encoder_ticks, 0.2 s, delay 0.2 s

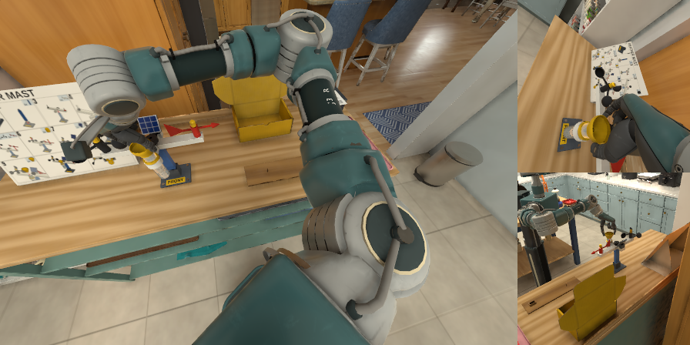R joints 104 40 -93 116 66 -74 45, 534 -41 233, 13 -21 -97, 86 51 0, 34, tips 14 13 124, 15 78 126, 6 45 63, -10 42 56, -22 42 51. Torso joints 720. Base. Head -44 56. Camera 105 -52 560, 40 -38 -83, -69 -73 0
3234,2502,991,3364,2804,1205,2562,34,14,13,124,15,78,126,6,45,63,-10,42,56,-22,42,51,720,0,0,2048,1553,2684

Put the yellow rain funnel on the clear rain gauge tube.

3259,2493,1014,3357,2840,1181,2552,40,14,8,124,15,83,126,6,44,63,-10,41,56,-21,42,51,720,0,0,2048,1554,2683
